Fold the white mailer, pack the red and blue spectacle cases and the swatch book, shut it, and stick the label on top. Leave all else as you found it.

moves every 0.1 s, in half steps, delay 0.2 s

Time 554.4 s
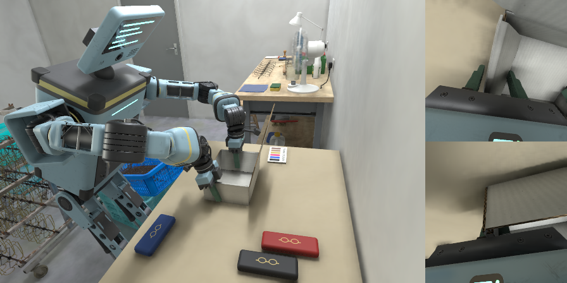C526 R495647443531595491530500596009e445559389 L518647494509599496471499404050e487585569

L516496542496500480480e486492554
L517494537496498480500
L514496528500498482479
L508500508502498489500
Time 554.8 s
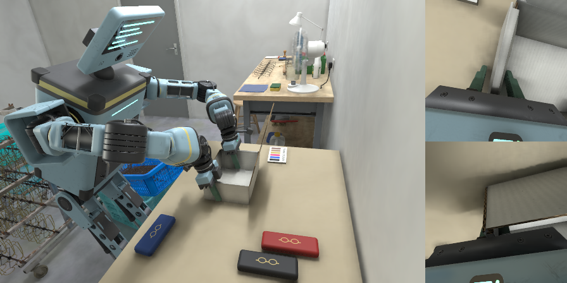C526 R495647444531595492529499596009e445559390 L518648498526596491470499405028e484584578

L509500504503498495484
L506502501
L506504501
L504506501
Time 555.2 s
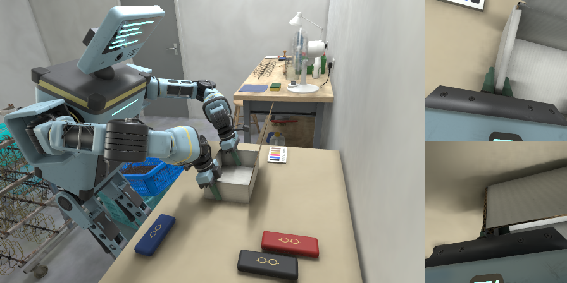C526 R496647444532594491529499596009e445559390 L518648498532594490470500405009e484585578

L504506501
L504506501
hold
hold
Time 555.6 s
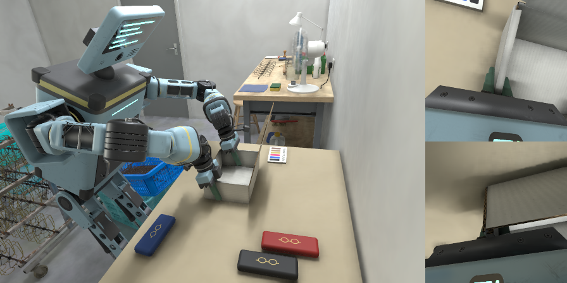C526 R495647444531595491529499596009e445559390 L519648498531595490470500405009e484585577

L505514505502498498509
L506522507
L506530509
L507532511503498497509
L505536513
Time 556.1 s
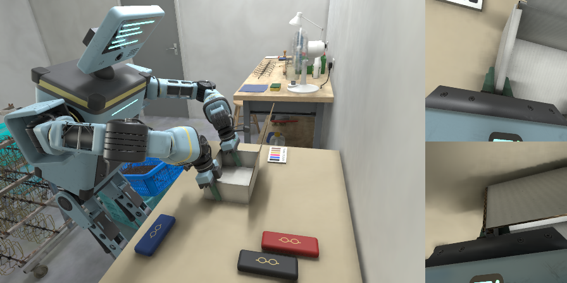C526 R495647444531595491529499596009e445559390 L519649498532594489470499405010e484586578

L505540513
hold
hold
L506528509
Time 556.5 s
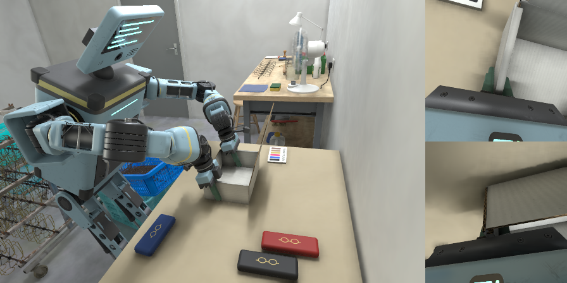C526 R495647444531595491529499596009e445559390 L519650498532594490470500405010e484586577

L505518503
L505516503
hold
hold
